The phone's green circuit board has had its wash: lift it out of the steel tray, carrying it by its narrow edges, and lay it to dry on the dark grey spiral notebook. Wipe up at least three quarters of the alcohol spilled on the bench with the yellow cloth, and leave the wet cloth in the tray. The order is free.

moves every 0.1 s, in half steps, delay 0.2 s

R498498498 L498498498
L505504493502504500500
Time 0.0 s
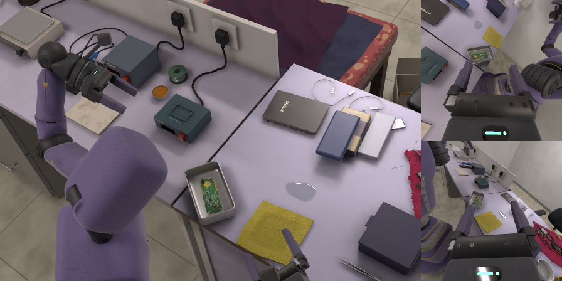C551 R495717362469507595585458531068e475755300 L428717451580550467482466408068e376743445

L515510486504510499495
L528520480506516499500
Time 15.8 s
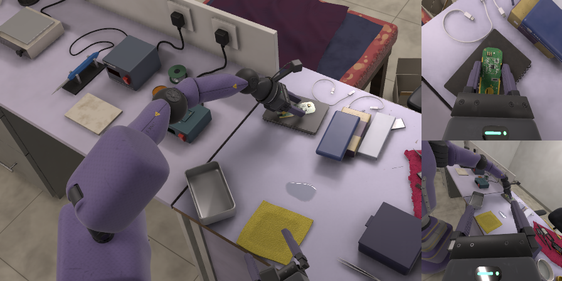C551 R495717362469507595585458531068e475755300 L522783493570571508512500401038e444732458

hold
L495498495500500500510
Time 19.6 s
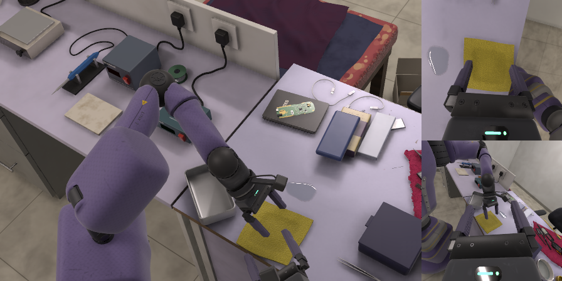C551 R495718362469507595585458531068e475755300 L499775403551580468447500415068e441719460

L498542498
L498528498
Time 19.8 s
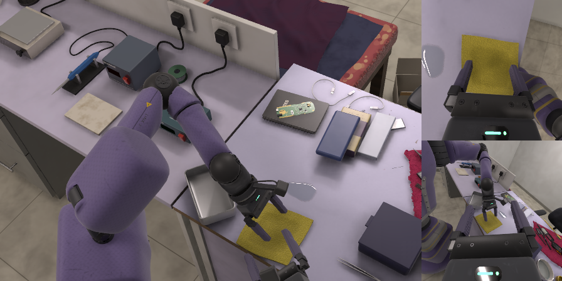C551 R495717362469507595585458531068e475755300 L500781404551580468447500415068e443721459

L498516500
L498510498
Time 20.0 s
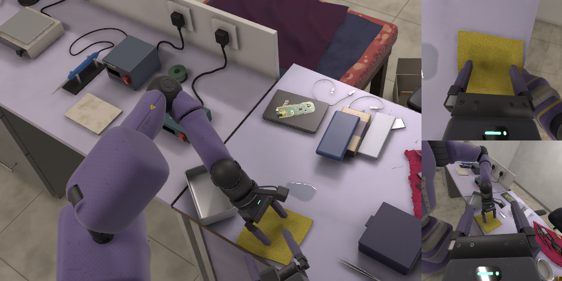C551 R495718362469507595585458531068e475755300 L500784404551580468447500415068e444723459

L498506498
hold
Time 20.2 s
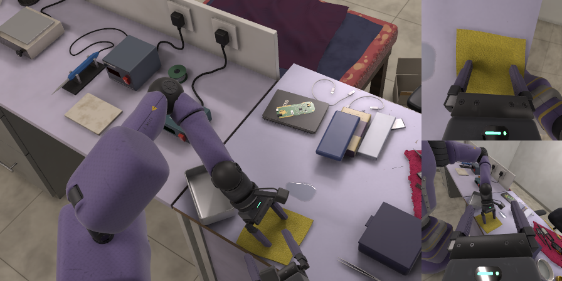C551 R495717362469507595585458531068e475755300 L500785404551580468447500415068e444724459

hold
L498502500500500500490
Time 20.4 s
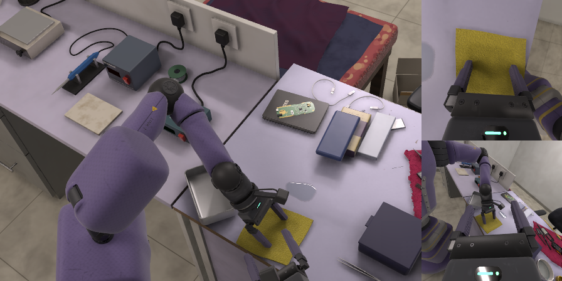C551 R495717362469507595585458531068e475755300 L500785404551580468447500415068e444724459

L498502500500500500490
L498502498500500502490
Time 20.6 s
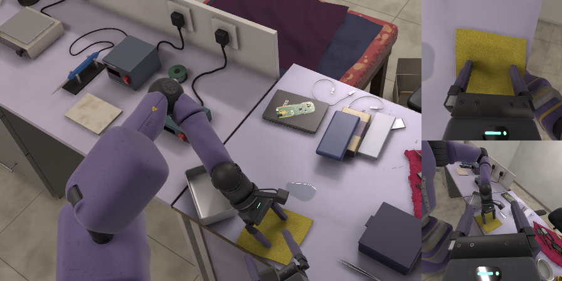C551 R495718362469507595585458531068e475755300 L500785404551579468447500415068e444724459

L498502498500500502490
L498502500500500500490
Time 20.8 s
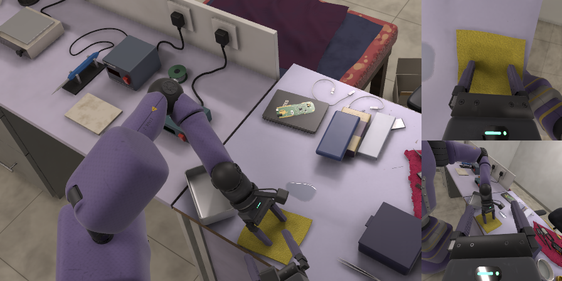C551 R495718362469507595585458531068e475755300 L500785404551580468447500415058e444724459

L498502500500500500490
L498502498500500500490
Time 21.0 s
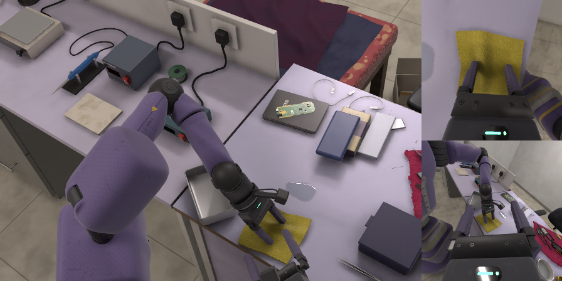C551 R495718362469507595585458531068e475755300 L500785404551580468447500415048e444724459

L498502498500500502490
L498502500500500502490
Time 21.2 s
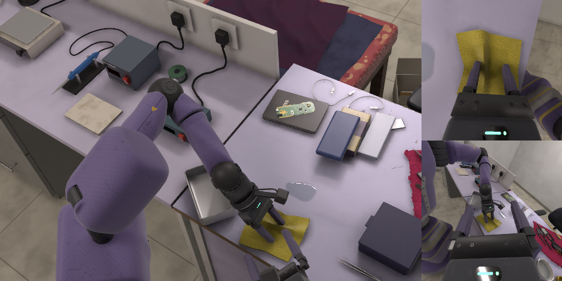C551 R495717362469507595585458531068e475755300 L500785404551579468447500415039e444724459

L498502500500498500490
L498502500500498500490
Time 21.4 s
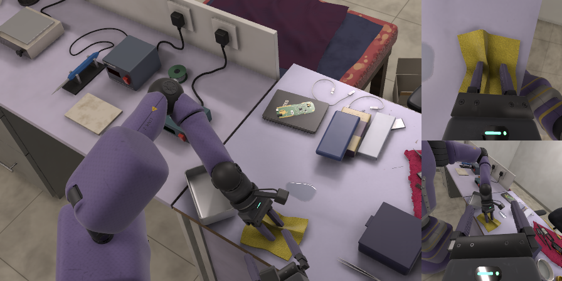C551 R495718362469507595585458531068e475755300 L500785404551580468447500415029e444724459

L498502498500500500490
L498502498502500500490
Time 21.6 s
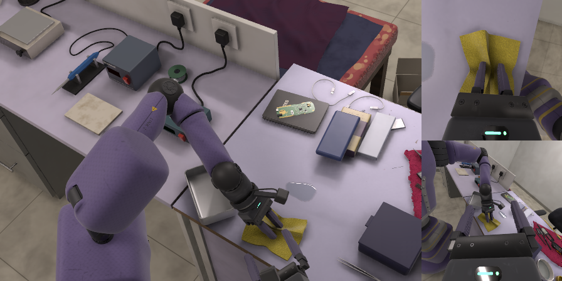C551 R495717362469507595585458531068e475755300 L500785404551580468447500415019e444724459

L498502500502500502494
L498502500500500502495
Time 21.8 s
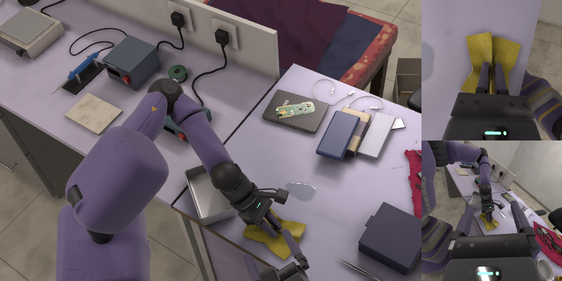C551 R495717362469507595585458531068e475755300 L500785404552579468447500415010e444724459

hold
hold
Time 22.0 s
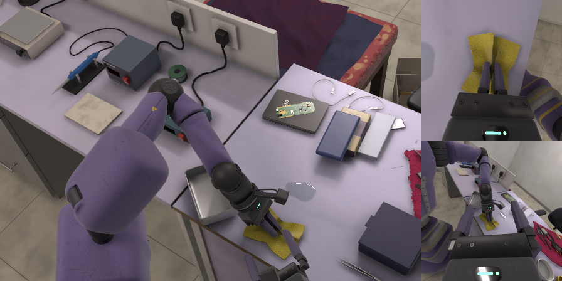C551 R495718362469507595585458531068e475755300 L500785404551580468447500415007e444724459

hold
L504502520500500500500
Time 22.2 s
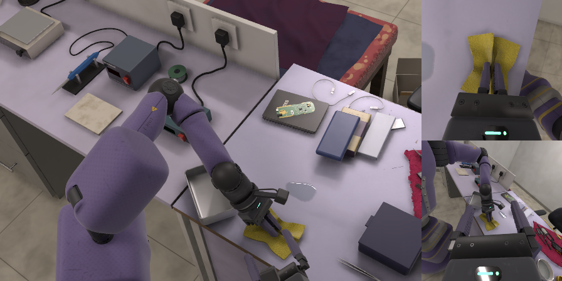C551 R495717362469507595585458531068e475755300 L500785404551580468447500415007e444724459

L512502538500500498500e483504508
L520502555499500496500e479506509
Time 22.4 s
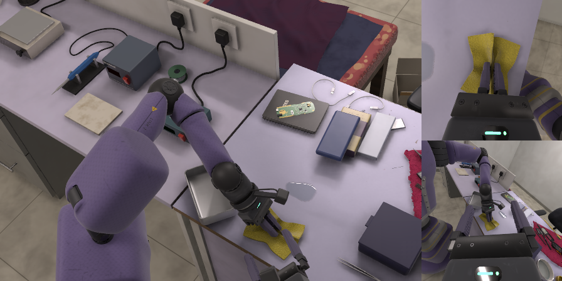C551 R495717361469507595585458531068e475755300 L500785405551580468447500415006e443724459

L523502569499500496500e475506509
L524502573499498496500e483504506
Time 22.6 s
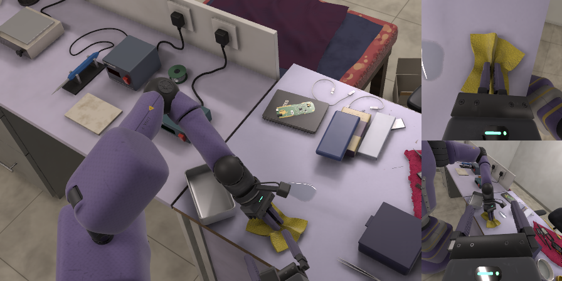C551 R495717361469507595585458531068e475755300 L502785411552579467447500415006e440724461

L523502569e489498504
L521502561500500498500
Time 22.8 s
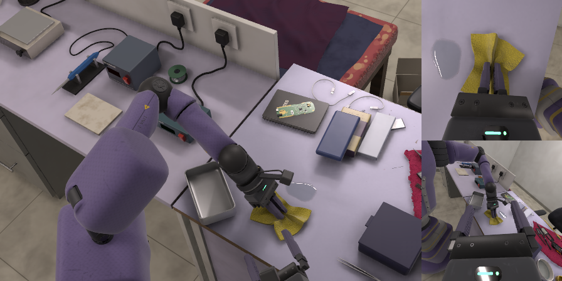C551 R495717362469507595585458531068e475755300 L505785418553578466447500415006e437724462

L520502553
L519502551
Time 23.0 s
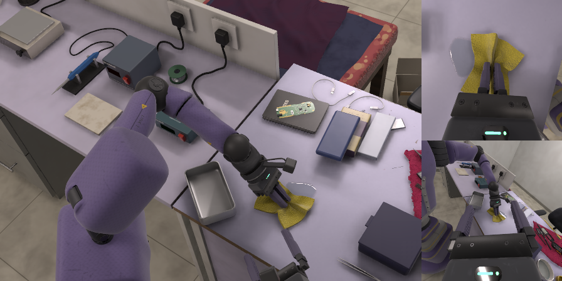C551 R495718362469507595585458531068e475755300 L508785425554577466447499415006e436724462

L519502549
L525502542
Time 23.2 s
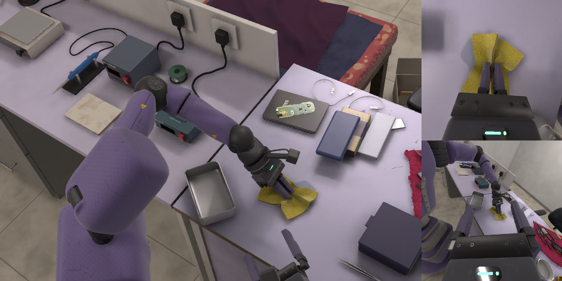C551 R495717362469507595585458531068e475755300 L510785430554577466447499415006e436725462

L533502530
L541502508
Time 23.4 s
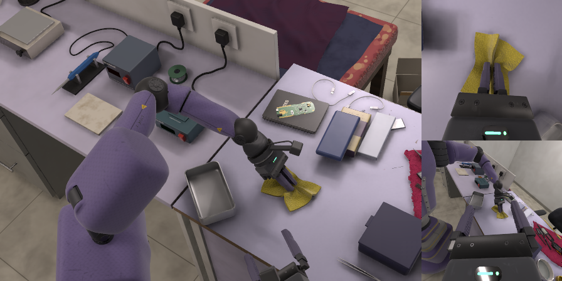C551 R495717362469507595585458531068e475755300 L513785435554577466447499415006e437726462

L545502488
L544502474
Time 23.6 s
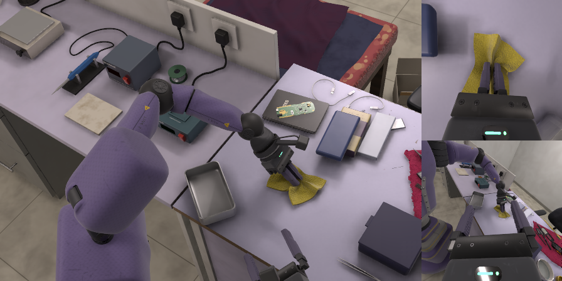C551 R495717362469507595585458531068e475755300 L517785436554577466447499415006e440726460

L536502466
L515502458
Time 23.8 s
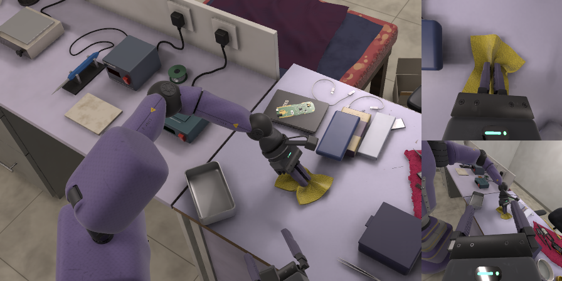C551 R495717362469507595585458531068e475755300 L522785434554577466447499415006e445727458

L495502456
L471502471
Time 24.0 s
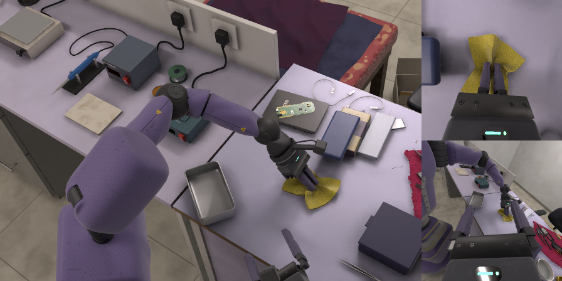C551 R495718362469507595585458531068e475755300 L525785430554577466447500415006e448726457

L453502492
L448502507
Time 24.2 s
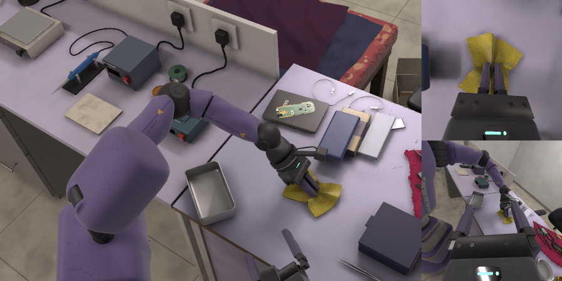C551 R495718362469507595585458531068e475755300 L522785427554577466447500415006e447725457

L451502519
L450494525
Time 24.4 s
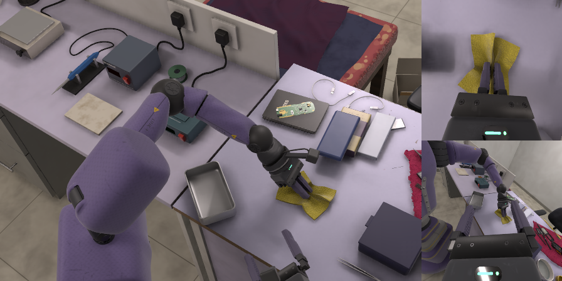C551 R495717361469507595585458531068e475755300 L517785428554577466447500415006e443724459

L448484526
L442458517
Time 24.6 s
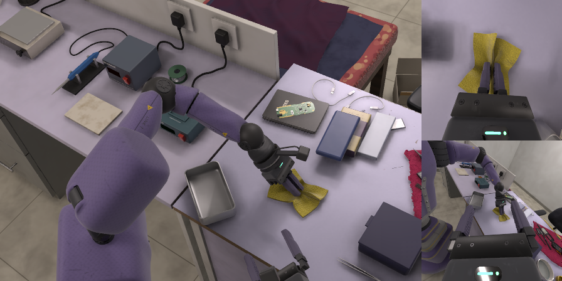C551 R495718362469507595585458531068e475755300 L512785431554577466447500415006e437724462

L436436506
L434428498
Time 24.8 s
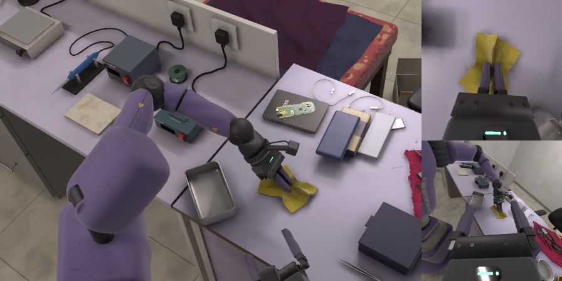C551 R495717362469507595585458531068e475755300 L506781433554577466447500415006e429724464

L437430493
L447444493
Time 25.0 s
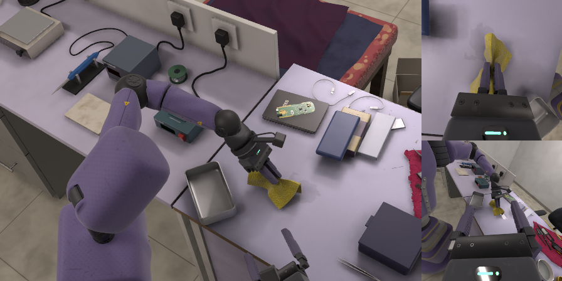C551 R495717362469507595585458531068e475755300 L499773433554577467447500415006e420725465

L462462496
L479480496
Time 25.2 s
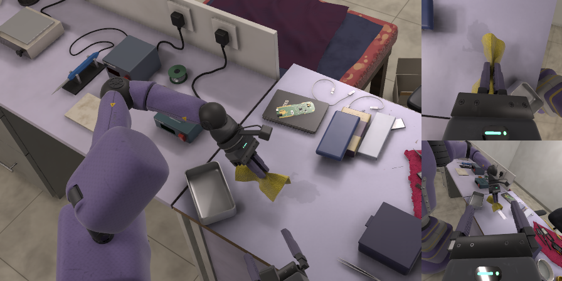C551 R495717362469507595585458531068e475755300 L493767433554577467447500415006e413726465

hold
hold
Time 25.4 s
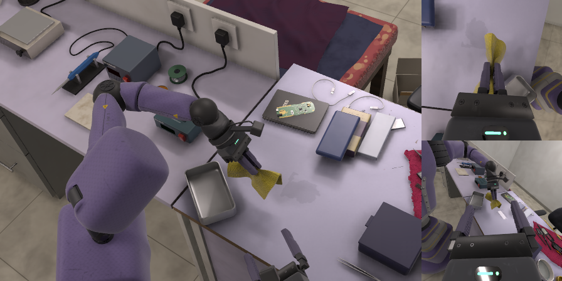C551 R495717362469507595585458531068e475755300 L491765433554577466447500415006e411727464

hold
hold
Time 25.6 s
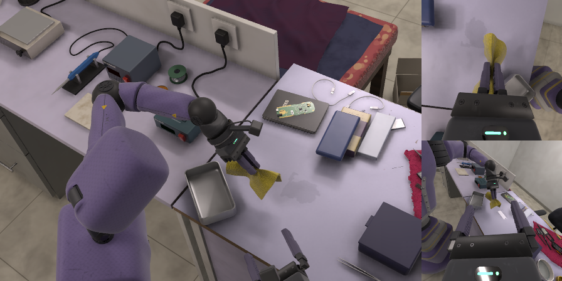C551 R495717362469507595585458531068e475755300 L491765433554577466447500415006e411727464

hold
L498498500
